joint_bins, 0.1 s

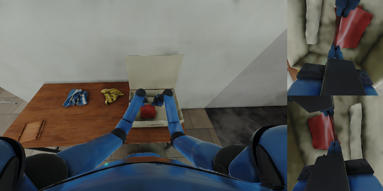R joints -2 16 86 22 -92 -87, 566 -117 106, 15 38 -91, 99 0 16, 3. L joints -26 24 78 -2 -92 -65, 564 -9 106, 16 -4 -99, -99 1 -16, 5. Torso joints 756. Base. Camera 104 -3 873, 60 -2 -80, -4 -100 0

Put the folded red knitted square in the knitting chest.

128 132 120 127 129 128 0 129 131 120 128 131 128 11 128 128 128 128
